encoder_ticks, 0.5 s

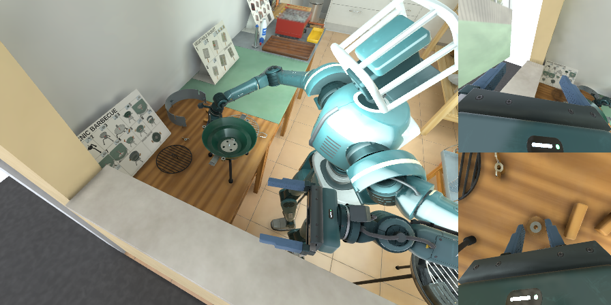R joints 47 57 -62 80 -118 57 21, 545 -401 38, 35 0 -94, 2 -100 1, 42. L joints 57 126 -37 141 67 -8 -125, 394 320 530, 95 -30 -7, -30 -95 1, 110. Torso joints 500. Base. Camera 488 498 941, -4 -62 -78, -100 7 0
2586,2697,1339,2953,707,2701,2286,42,2696,3479,1628,3648,2805,1957,628,110,500,0,0,2048

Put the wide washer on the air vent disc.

2582,2684,1336,2931,703,2689,2279,42,2697,3479,1628,3648,2805,1957,628,110,500,0,0,2048
